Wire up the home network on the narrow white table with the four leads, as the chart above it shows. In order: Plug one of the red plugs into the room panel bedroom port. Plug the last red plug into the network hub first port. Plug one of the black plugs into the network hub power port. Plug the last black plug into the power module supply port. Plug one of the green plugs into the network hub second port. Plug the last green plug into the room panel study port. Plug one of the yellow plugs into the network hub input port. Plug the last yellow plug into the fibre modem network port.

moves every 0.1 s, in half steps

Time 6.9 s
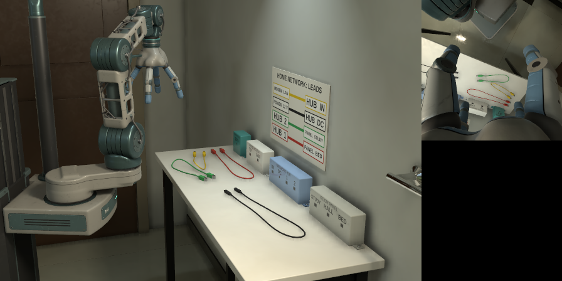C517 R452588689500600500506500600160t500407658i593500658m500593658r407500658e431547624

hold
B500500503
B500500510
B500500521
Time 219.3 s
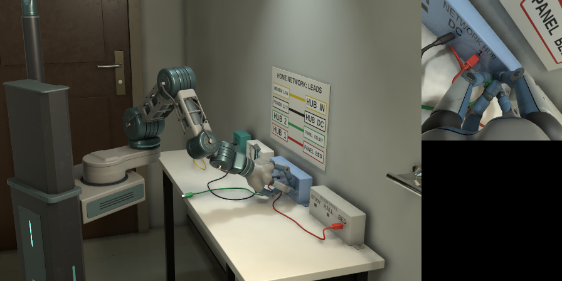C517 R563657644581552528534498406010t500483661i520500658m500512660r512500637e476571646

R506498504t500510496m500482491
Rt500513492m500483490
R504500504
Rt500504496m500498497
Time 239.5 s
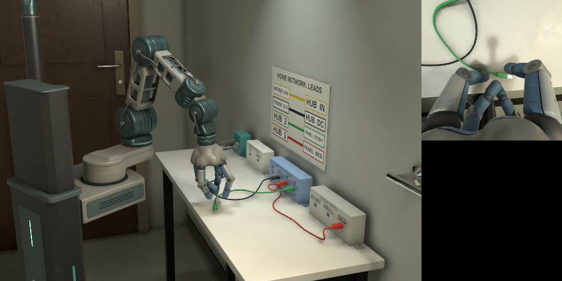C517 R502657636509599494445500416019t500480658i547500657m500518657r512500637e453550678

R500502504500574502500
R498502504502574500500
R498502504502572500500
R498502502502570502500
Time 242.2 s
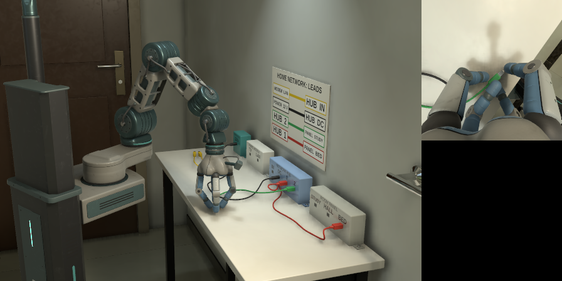C517 R505664631501599487400500495017t500480658i547500657m500516657r512500637e461554675

R510498500
R510496500
R512494500
R512494502
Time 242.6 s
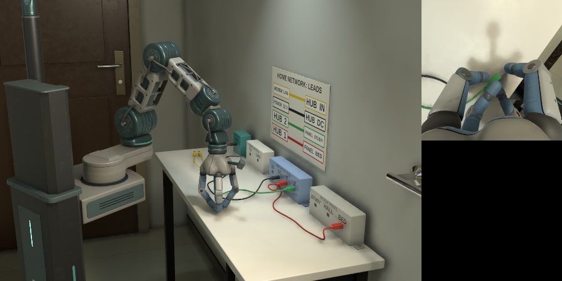C517 R508664631501599486400500495017t500480658i547500657m500516657r512500637e462554675

R512496502
R512496500
R512496500
R512498500m500499500
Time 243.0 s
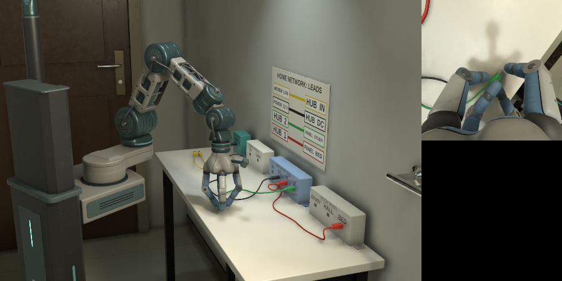C517 R510663631501599486400500495017t500480658i547500657m500516657r512500637e463555674

R510498500
R508498500
hold
hold
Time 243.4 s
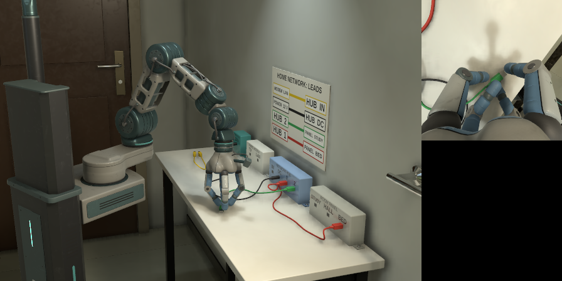C517 R512663631501599486400500495017t500480658i547500657m500515657r512500637e464555674

Rm500501500
hold
Ri493500501
Ri494500501
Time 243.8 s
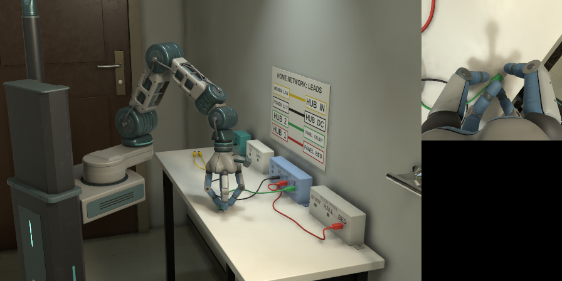C517 R512663631501599486400500495017t500480658i545500658m500516657r512500637e464555674

Ri493500501
Ri492500500
Ri492500499
Ri493500499
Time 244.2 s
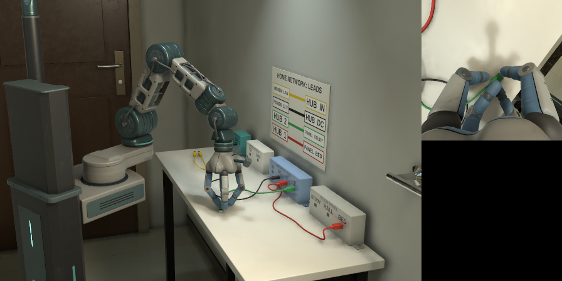C517 R512663631501599486400500495018t500480658i536500658m500516657r512500637e464555674

hold
hold
hold
hold
R500500498504512500500
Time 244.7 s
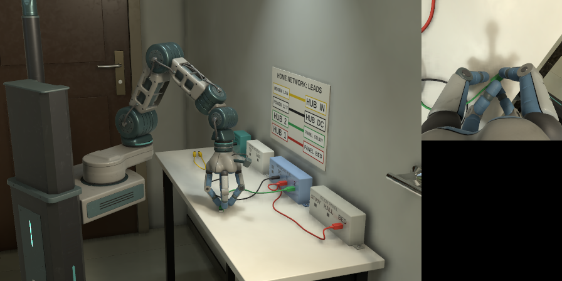C517 R512663632501599487400500496018t500480658i533500657m500516657r512500637e464555674

R498500496508524500500
R496500496514524500500
R494500496520516498500
R494500496522502498500
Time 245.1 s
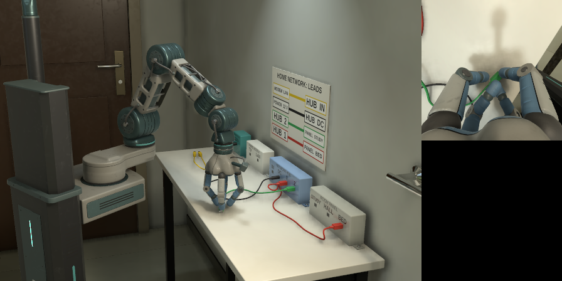C517 R511663631500600498401500511018t500480658i533500657m500516657r512500637e465555670

R494502496518492498500
R496508498502490500500
R498512500486492502500
R498512504478494502500m500499500
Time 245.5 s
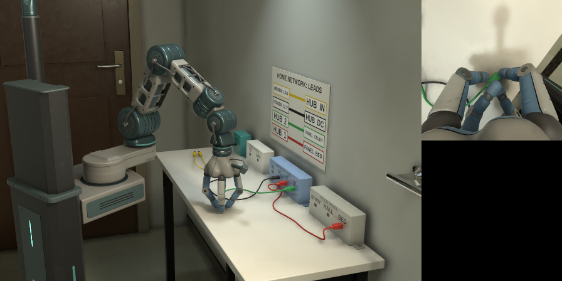C517 R510664630500600496400500504018t500480658i532500657m500516657r512500637e466556669

R500512504478496500500i500500501
R500510502486498500500i501500502
Ri500500502
Ri500500501
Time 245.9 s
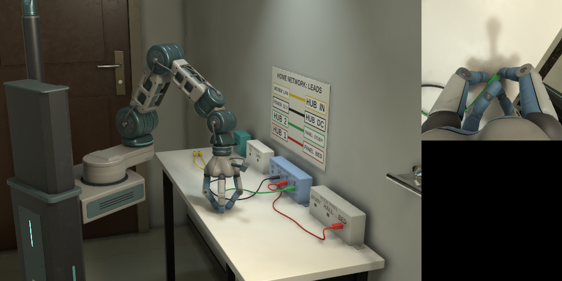C517 R510665630500599488400500503017t500480658i533500658m500516657r512500637e465556673

hold
Ri500500499
Rt500501500i500500498m500501500
hold
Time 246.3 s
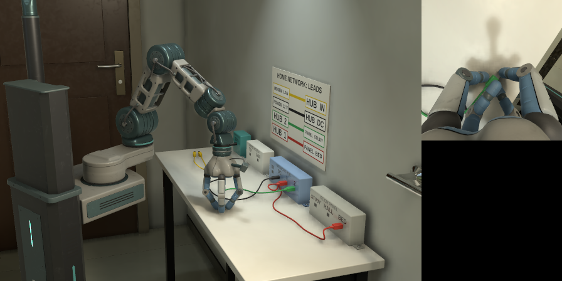C517 R510665630500599488400500503016t500480657i533500657m500515657r512500637e465556673

hold
Rm500501500
Ri500500501m500501501
hold
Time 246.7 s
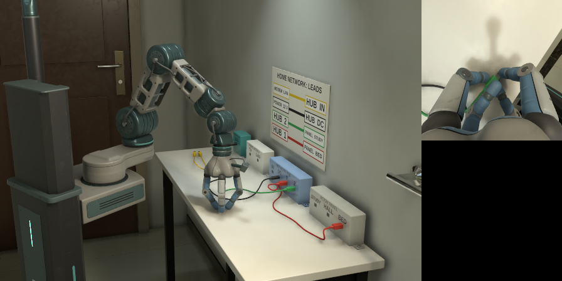C517 R510665631500599488400500503016t500480657i533500657m500516657r512500637e465556673

Rt500499500
hold
hold
Rt500504500m500496500
Rm500495500
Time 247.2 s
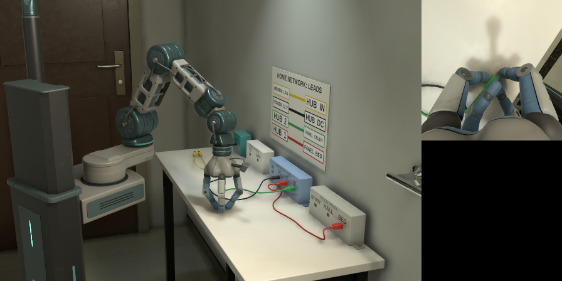C517 R510665631500599488400500503016t500480658i533500658m500515658r512500637e465556673

R500502500t500504500
Rt500503500m500495500
Rt500505499m500494499
Rt500506498m500493498
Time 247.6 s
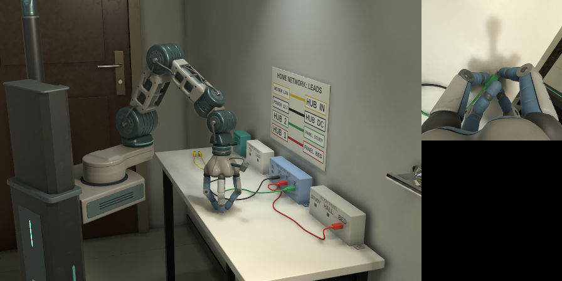C517 R510665631500599488400500503012t500482658i533500658m500513659r512500637e465556673

Rt500508497m500492497
Rt500508496m500492496
Rt500509495m500494496
Rt500509494m500495497
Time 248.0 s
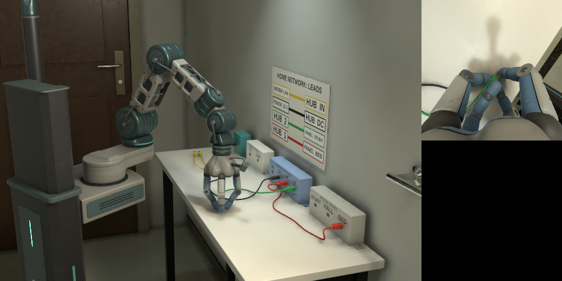C517 R510665631500599488400500503010t500484658i533500658m500513659r512500637e465556673

hold
Rt500507495m500492496
R500504500498500500500t500506496m500490494
R500502502494500500500t500505498m500487493
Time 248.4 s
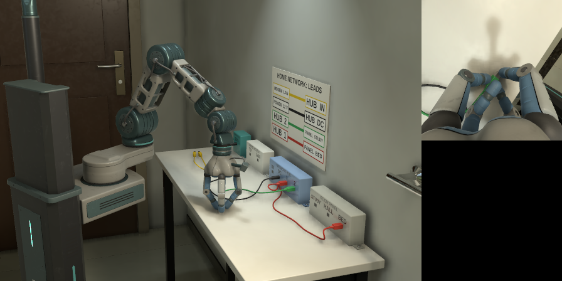C517 R510665631500599488400500503010t500485656i533500658m500514658r512500637e465556673

R500498502488500500500t500504500m500485492
R500492504480500500500t500503501m500483491
R500488506474500502500t500504501m500482491
R500486506470500502500t500506499m500482491
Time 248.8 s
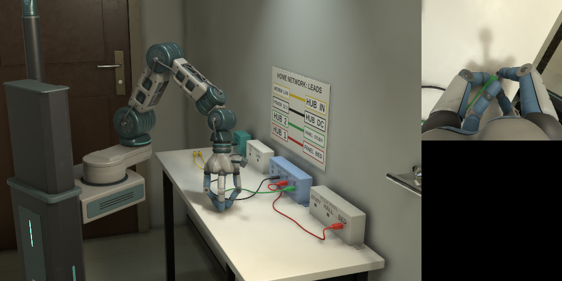C517 R510664631499597475400500503010t500481660i533500658m500510657r512500637e464555678

R502486504470500500500
R502486504470500500500
R500486504470500502500
R500488504476500502500
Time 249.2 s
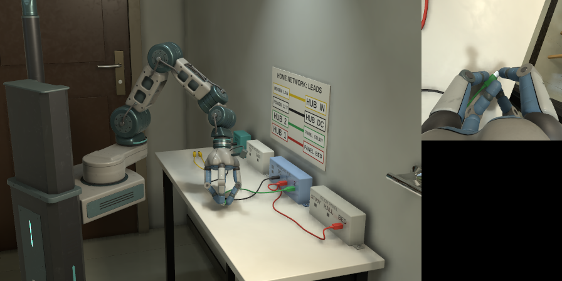C517 R510660631499589454400500503010t500480661i533500658m500509657r512500637e464556686

R500492504484500502500
hold
R500500500496500500500
hold
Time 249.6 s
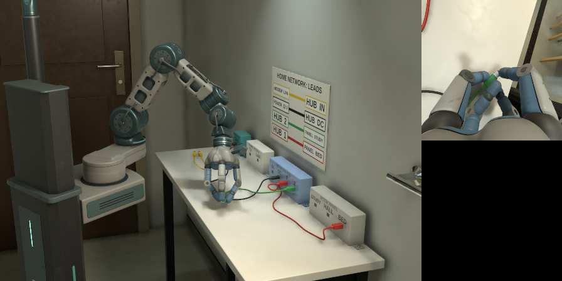C517 R510659631498585447400500503010t500480661i533500658m500509657r512500637e465557688

R500500500
Rt500506495i489500500m500503500
Rt500510492m500505500
Rt500512489m500506499
